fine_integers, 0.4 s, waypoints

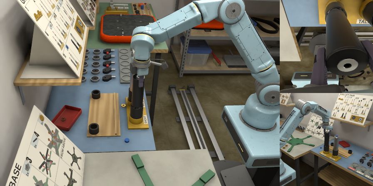R 615 -31 233, -1 1 -100, 21 -98 -1, 49. Camera 740 858 848, -11 -80 -59, -99 10 6
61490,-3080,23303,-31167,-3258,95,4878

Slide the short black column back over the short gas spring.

61507,-3103,22455,-31200,-3258,105,3917
